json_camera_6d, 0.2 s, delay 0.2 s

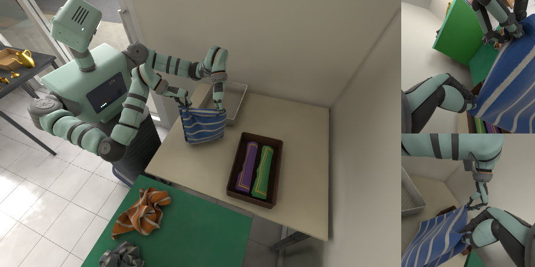R -61 -112 784, 30 65 70, 94 -5 -35, 0, tips 8 34 104, 18 39 104, 1 46 106. L 83 -98 774, 25 67 70, 12 -73 67, 0, tips 12 -32 105, 17 -43 106, 4 -43 106. Base. Camera 838, -7 -61 -79
{"right": {"position": [-0.061, -0.112, 0.784], "rotation": [0.191, -0.760, 0.621, 0.936, -0.049, -0.348], "gripper": 0.000, "thumb": [0.008, 0.034, 0.104], "index": [0.018, 0.039, 0.104], "middle": [0.001, 0.046, 0.106]}, "left": {"position": [0.083, -0.098, 0.774], "rotation": [-0.962, 0.085, 0.259, 0.115, -0.734, 0.669], "gripper": 0.000, "thumb": [0.012, -0.032, 0.105], "index": [0.017, -0.043, 0.106], "middle": [0.004, -0.043, 0.106]}, "base": [0.000, 0.000, 0.000]}

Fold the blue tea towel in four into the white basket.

{"right": {"position": [-0.045, -0.127, 0.736], "rotation": [0.043, -0.708, 0.705, 0.920, -0.248, -0.305], "gripper": 0.000, "thumb": [0.019, 0.070, 0.081], "index": [0.014, 0.014, 0.088], "middle": [0.005, 0.032, 0.097]}, "left": {"position": [0.097, -0.126, 0.738], "rotation": [-0.936, 0.279, 0.213, -0.028, -0.664, 0.747], "gripper": 0.000, "thumb": [0.016, -0.057, 0.095], "index": [0.016, -0.026, 0.098], "middle": [0.004, -0.034, 0.101]}, "base": [0.000, 0.000, 0.000]}
